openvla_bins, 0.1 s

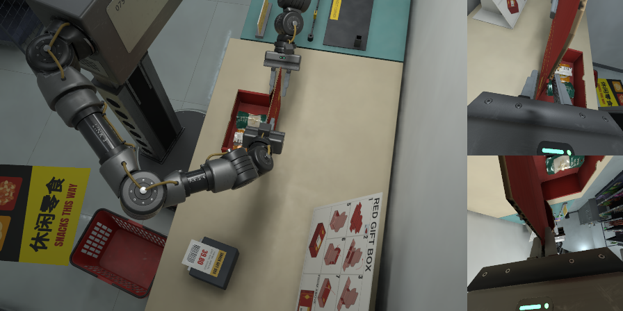R 108 -99 1212, 25 -58 78, -97 -19 17, 3. L 141 -204 1302, -13 96 25, -97 -18 17, 30. Base. Camera 1288, -9 -39 -91

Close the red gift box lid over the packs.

128 128 128 128 128 128 1 128 131 127 122 128 129 69 128 128 128
